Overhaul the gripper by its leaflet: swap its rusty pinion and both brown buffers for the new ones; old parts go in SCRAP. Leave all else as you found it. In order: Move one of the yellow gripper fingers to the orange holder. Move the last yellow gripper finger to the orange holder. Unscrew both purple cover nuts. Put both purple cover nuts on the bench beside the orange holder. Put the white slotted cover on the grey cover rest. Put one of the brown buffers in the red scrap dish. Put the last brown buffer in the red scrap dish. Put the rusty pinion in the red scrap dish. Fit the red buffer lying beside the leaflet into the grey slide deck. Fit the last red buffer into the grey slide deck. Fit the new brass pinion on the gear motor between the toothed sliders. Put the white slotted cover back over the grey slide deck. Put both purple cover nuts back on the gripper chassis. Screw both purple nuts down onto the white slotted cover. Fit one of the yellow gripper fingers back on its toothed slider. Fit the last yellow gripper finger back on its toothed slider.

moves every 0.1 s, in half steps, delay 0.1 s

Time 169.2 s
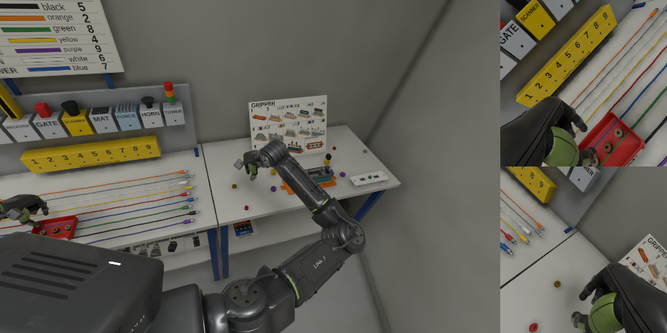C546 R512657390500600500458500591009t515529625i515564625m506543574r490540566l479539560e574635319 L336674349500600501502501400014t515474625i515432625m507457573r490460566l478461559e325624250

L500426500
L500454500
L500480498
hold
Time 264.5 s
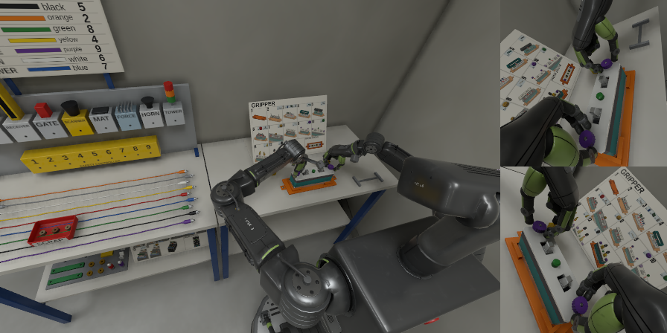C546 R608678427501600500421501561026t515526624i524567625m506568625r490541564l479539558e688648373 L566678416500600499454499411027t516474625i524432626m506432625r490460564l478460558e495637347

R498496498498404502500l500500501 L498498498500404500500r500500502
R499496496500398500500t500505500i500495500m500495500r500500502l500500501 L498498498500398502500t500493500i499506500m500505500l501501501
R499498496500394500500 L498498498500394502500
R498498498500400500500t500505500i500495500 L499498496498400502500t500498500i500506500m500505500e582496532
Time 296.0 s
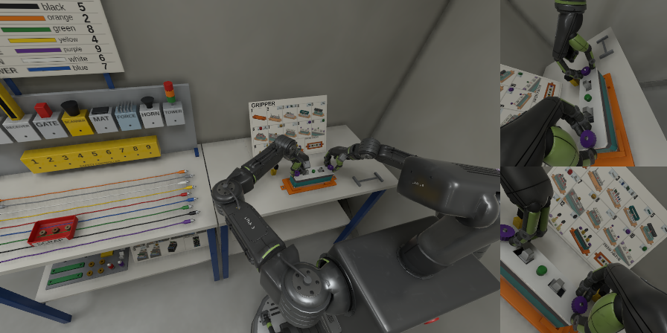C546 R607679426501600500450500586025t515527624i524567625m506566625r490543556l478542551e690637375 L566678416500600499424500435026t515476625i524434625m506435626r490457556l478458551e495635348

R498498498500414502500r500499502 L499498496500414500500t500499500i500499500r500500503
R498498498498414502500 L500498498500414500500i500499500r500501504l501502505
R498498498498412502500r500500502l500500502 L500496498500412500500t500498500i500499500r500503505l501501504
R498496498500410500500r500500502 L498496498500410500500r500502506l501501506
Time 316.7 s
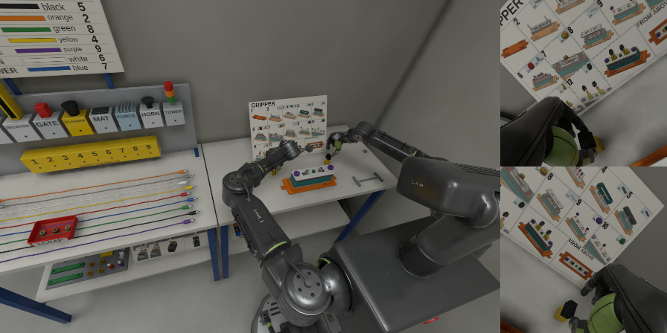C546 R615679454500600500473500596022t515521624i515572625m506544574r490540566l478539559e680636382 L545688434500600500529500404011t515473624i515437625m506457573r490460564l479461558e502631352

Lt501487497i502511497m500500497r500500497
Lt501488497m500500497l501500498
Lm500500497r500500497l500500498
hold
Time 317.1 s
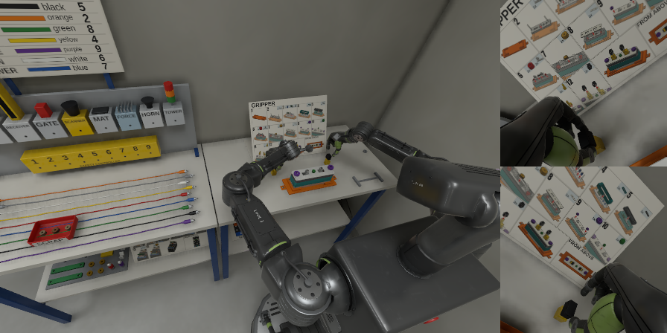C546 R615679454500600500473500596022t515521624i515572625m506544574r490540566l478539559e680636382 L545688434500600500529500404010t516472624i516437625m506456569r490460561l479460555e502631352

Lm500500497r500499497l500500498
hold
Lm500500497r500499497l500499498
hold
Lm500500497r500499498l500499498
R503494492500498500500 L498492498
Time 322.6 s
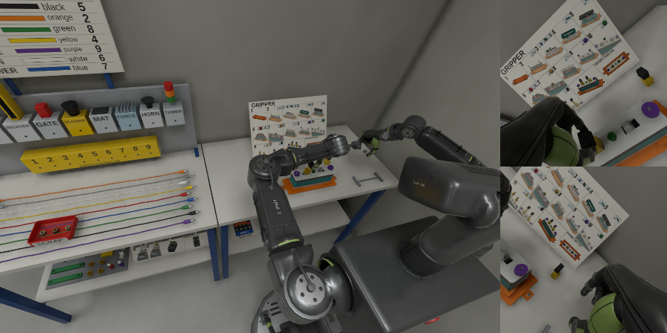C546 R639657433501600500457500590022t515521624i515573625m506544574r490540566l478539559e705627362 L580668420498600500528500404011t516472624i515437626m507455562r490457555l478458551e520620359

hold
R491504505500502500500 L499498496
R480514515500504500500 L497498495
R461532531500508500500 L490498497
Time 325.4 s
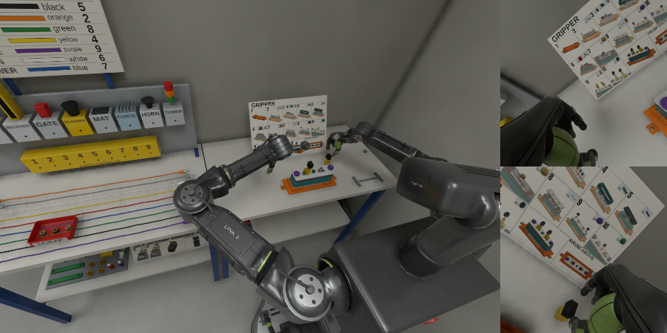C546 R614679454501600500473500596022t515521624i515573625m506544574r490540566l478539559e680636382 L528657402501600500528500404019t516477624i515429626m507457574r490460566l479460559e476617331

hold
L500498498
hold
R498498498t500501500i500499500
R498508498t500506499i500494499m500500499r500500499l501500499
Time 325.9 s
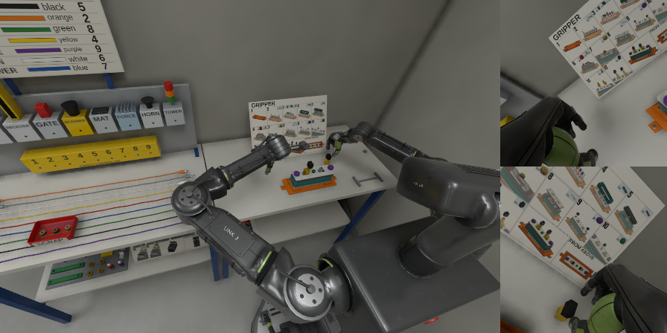C546 R615679454501600500473500596022t515521624i515573625m506544574r490540566l478539559e680636382 L527657402501600500528499404019t516477624i515429626m507457574r490460566l479460559e475617329

R498520498500498500500t500501500i500499500m500500501r500500501l501500500 L500498498
R498530498m500500501r500500501
R498534498m500500501r500500501l500500501
R499528496
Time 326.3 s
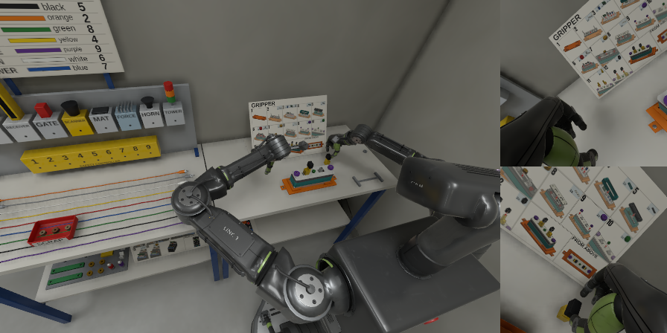C546 R614683454500600500472500596019t515524624i516571625m506544574r490540566l479539559e680638381 L527657402501600500528499404019t516477624i515429626m507457574r490460566l479460559e475617329

R498516498
R500506498
R500500498
hold
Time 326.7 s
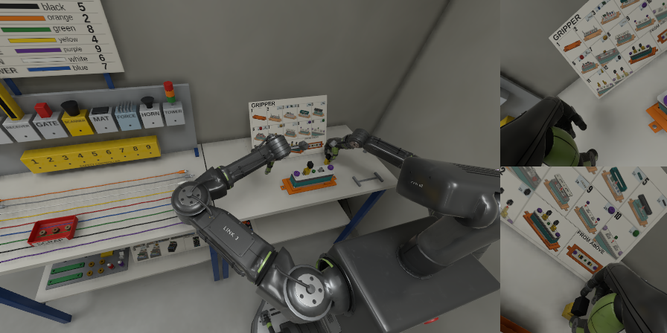C546 R614687454500600500472500596020t515522624i516571625m506544575r490540567l479539560e680640381 L527657402501600500528499404019t516477624i515429626m507457574r490460566l479460559e475617329

Rt500505500i500495500
hold
Rt500505500
Rt500504500i500495500
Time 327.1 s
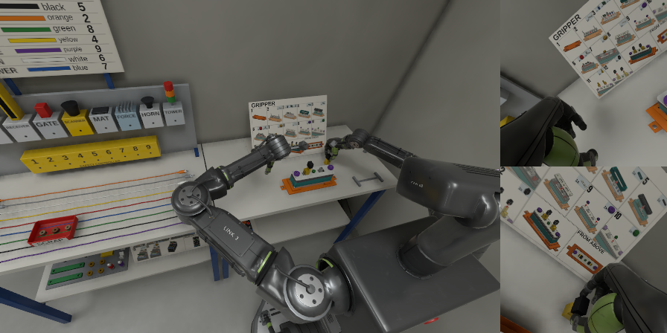C546 R614688454500600500472500596014t515527624i516567626m506544575r490540567l479539560e680640381 L527657402501600500528499404019t516477624i515429626m507457574r490460566l479460559e475617329

Rt500504500i500495500
Rt500502500i500495500
Rt500504499i500497499m500500499r500500499
Rt500508497i500493497m500500497r500500497l500501498
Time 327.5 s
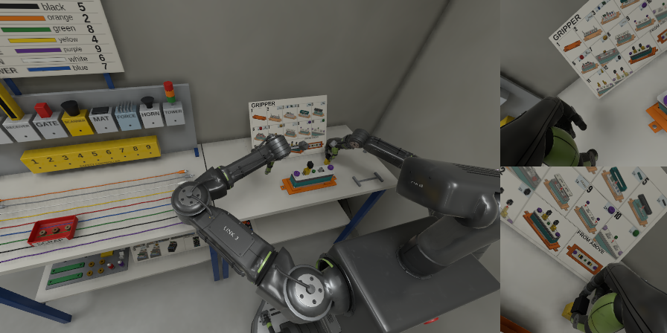C546 R614687454500600500472500596012t515528625i515565626m506544575r490540567l479539560e680640381 L527657402501600500528499404019t516477624i515429626m507457574r490460566l479460559e475617329

Rt500512496i501489496l501500497
Rt501511497m500500497r500500497l501500497
Rt501511497m500500497r500500497l501500497
Rm500500497r500500497
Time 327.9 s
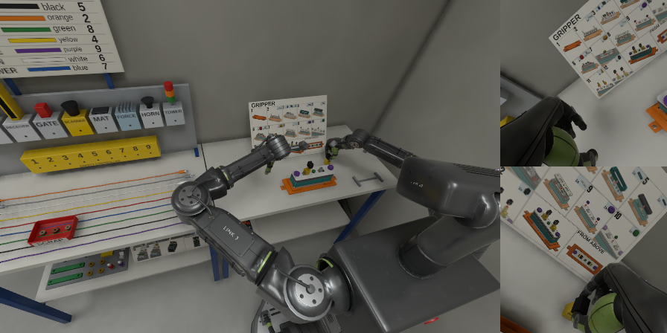C546 R614688454500600500472500596010t515529624i515564625m506544571r490540563l479539557e680640381 L527657402501600500528499404019t516477624i515429626m507457574r490460566l479460559e475617329

Rm500500497r500500497l500500498
Rm500500497r500500497l500500498
hold
Rm500500497r500501497l500501498
hold
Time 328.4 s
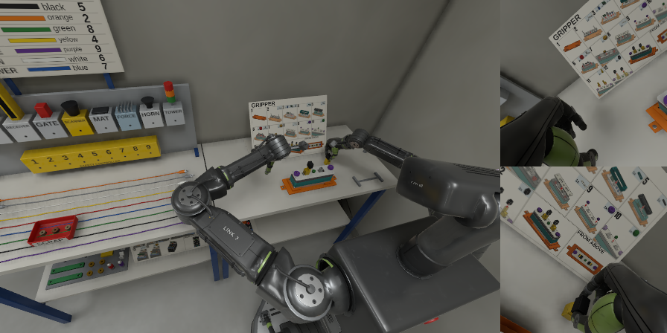C546 R614688454500600500472500596010t515529624i515564625m506544567r490540559l479539554e680640381 L527657402501600500528499404019t516477624i515429626m507457574r490460566l479460559e475617329

R498494498m500500497l500501498
R498486498
R498474498m500501498r499501499l500501499
R500452498e502478502
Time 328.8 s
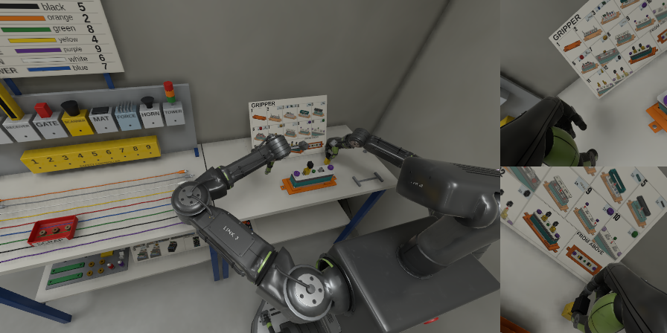C546 R614686454500600500472500596010t515529624i515564625m506544564r491541557l479541552e680640381 L527657402501600500528499404019t516477624i515429626m507457574r490460566l479460559e475617329

R501432496e501468504
R499418496r500502499e499464506
R499414496
R495418491500500502500
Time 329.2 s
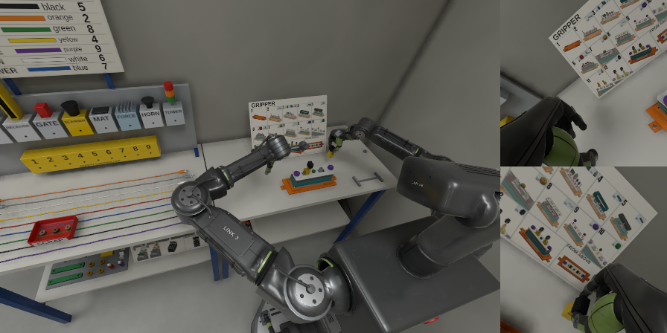C546 R614672454500600500472500596011t515529624i515564625m506545563r490542556l478541551e680634382 L527658402501600500528499404019t516477624i515429626m507457574r490460566l479460559e475617329

R489428480
R478452456500500500500
R465470434
R457486419
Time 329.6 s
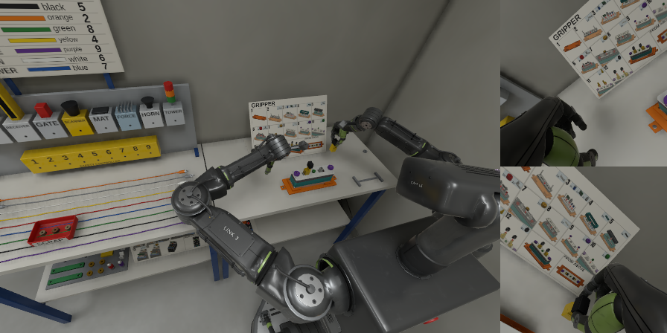C546 R611659447500600500472500596011t515529624i515564625m506545563r490543556l478541551e680629383 L527657402501600500528499404019t516477624i515429626m507457574r490460566l479460559e475617329

R454494412
R456500415
R460502425e491496505
R473504450
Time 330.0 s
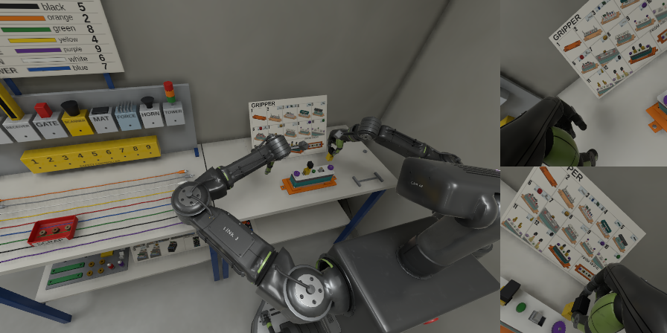C546 R602658429500600501472499596011t515529624i515564625m506545563r490543556l478541551e680629383 L527657402501600500528499404019t516477624i515429626m507457574r490460566l479460559e475618329

R486502474
R494504487
hold
hold
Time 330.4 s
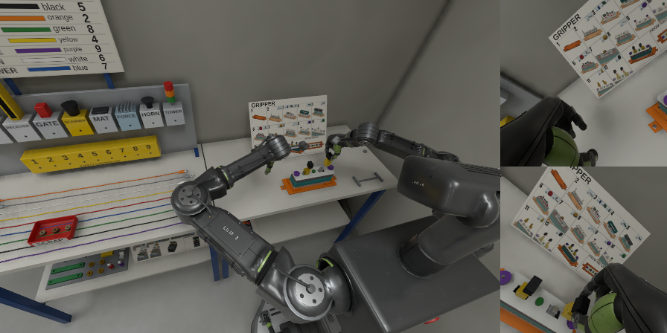C546 R599659424500600500472500596011t515529624i515564625m506545563r490543556l478541551e679628383 L527658402501600500528499404019t516477624i515429626m507457574r490460566l479460559e475617329

hold
hold
hold
R500496500
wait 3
R495500495502500498500
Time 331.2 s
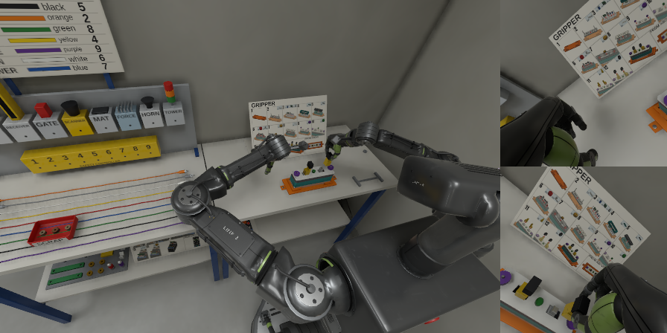C546 R599659424500600500472500596011t515529624i515564625m506545563r490543556l478541551e679628383 L527657402501600500528499404019t516477624i515429626m507457574r490460566l479460559e475617329

R487504492503500496500
R477510489503500496500
R473512488503500496500
R481510491
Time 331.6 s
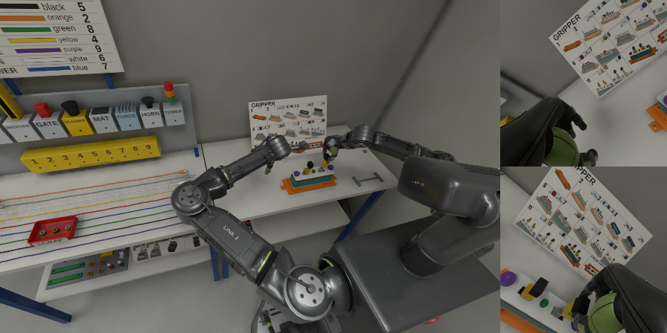C546 R596661423502600501472499596011t515529624i515564625m506545563r490543556l478541551e676629384 L527657402501600500528499404019t516477624i515429626m507457574r490460566l479460559e475617329

R493506495502500498500
hold
hold
hold
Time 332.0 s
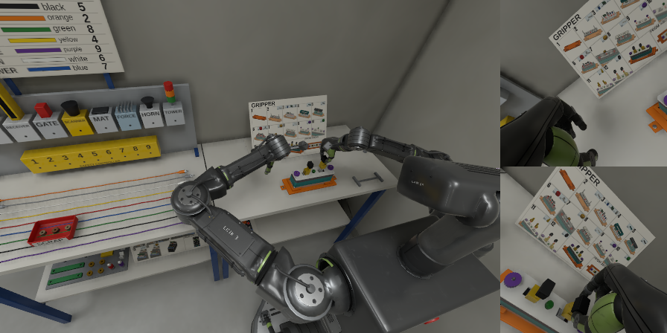C546 R594662422503600503472498596011t515529624i515564625m506545563r490543556l478541551e674630385 L527657402501600500528499404019t516477624i515429626m507457574r490460566l479460559e475617329

hold
R500500498
R500502498498498500500
R500504498
Rt500511497i502489497
R500500498
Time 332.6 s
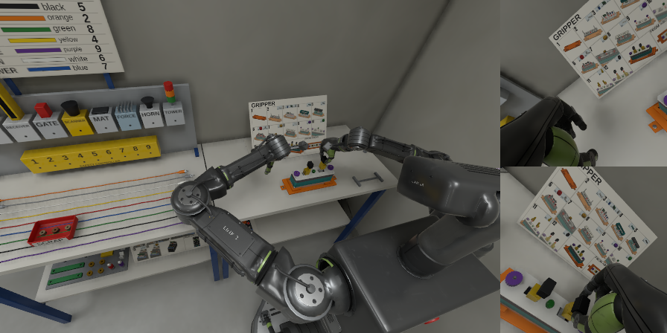C546 R594663422503600502471499596011t515529624i515564625m506545563r490543556l478541551e674630385 L527657402501600500528499404019t516477624i515429626m507457574r490460566l479460559e475617329

R500500498
hold
R501500496
R499500496
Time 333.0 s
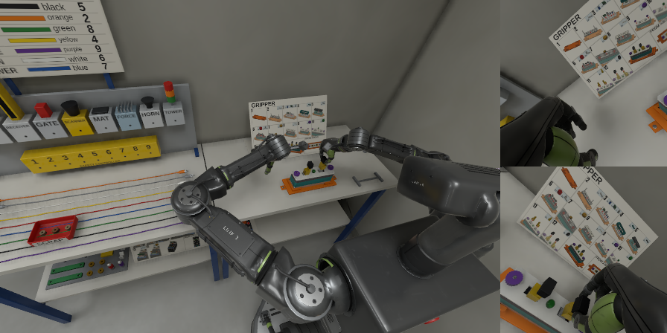C546 R594664422503600502471499596011t515529624i516564625m506545563r490543556l478541551e674630385 L527657402501600500528499404019t516477624i515429626m507457574r490460566l479460559e475617329

R498500498
R498502498
R500504498
R502506498
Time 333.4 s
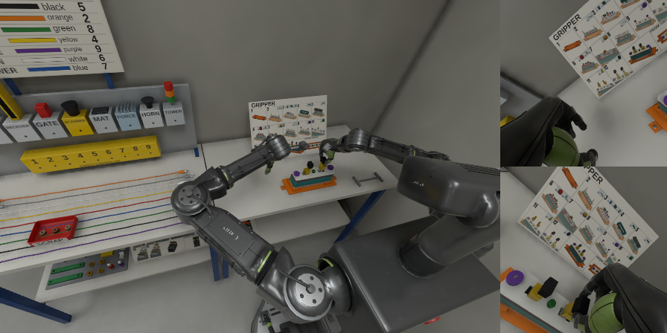C546 R594664422503600502471499596011t514529624i516564625m506545563r490543556l478541551e674630385 L527657402501600500528499404019t516477624i515429626m507457574r490460566l479460559e475617329

R502508498
R500508498
R500506498
R500506498
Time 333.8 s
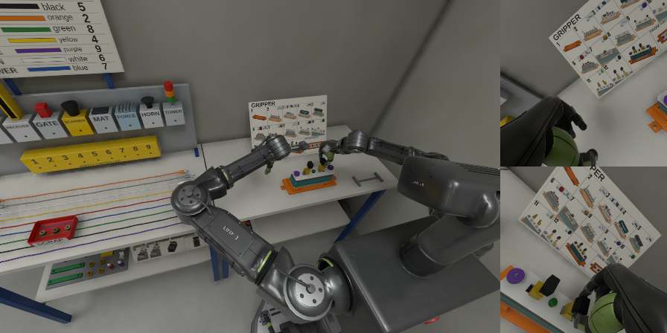C546 R594666422503600502471499596011t514529624i516564625m506545563r490543556l478541551e674632385 L527657402501600500528499404019t516477624i515429626m507457574r490460566l479460559e475617329

R500508498
R500506498
R500502498
R500498498
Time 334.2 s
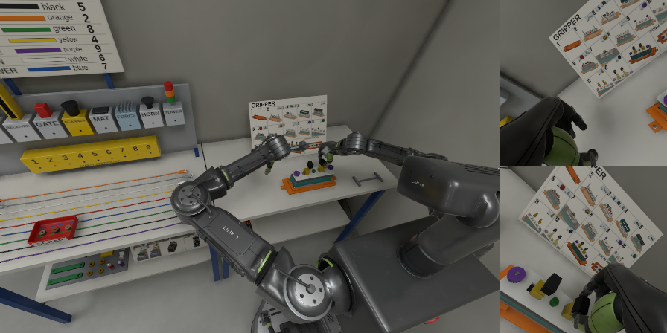C546 R594668422503600502471499596011t514529624i516564625m506545563r490543556l478541551e674632385 L527657402501600500528500404019t516477624i515429626m507457574r490460566l479460559e475617329

hold
Rt502511498
hold
hold
hold
